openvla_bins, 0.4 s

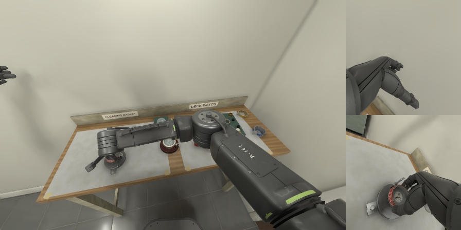R -266 171 501, 0 72 69, -76 -45 46, 52, tips 13 7 104, 18 71 105, 4 72 106, -10 66 102, -23 68 91. L -513 -131 356, 55 -40 74, 83 36 -42, 81, tips 13 10 103, 18 -89 104, 3 -90 105, -11 -90 102, -24 -88 86. Base. Camera 519, 0 -72 -69

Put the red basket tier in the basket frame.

128 133 133 128 128 128 117 128 128 128 128 128 128 128 128 128 128 128 128 128 128 128 128 128 128 128 128 128 255 128 128 128 128 128 128 128 128 128 128 128 128 128 128 128 128 128 128
